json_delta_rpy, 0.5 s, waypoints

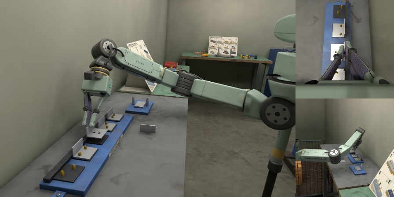R 841 59 74, 9 56 -83, 99 -16 0, 2. Camera 660 678 364, 1 -95 -32, -100 -2 3

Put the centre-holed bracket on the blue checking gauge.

{"arm": {"position": {"x": -1.4, "y": 1.3, "z": -4.1}, "rotation": {"roll": 0.5, "pitch": 0.1, "yaw": -0.1}, "grip": 0.00}}
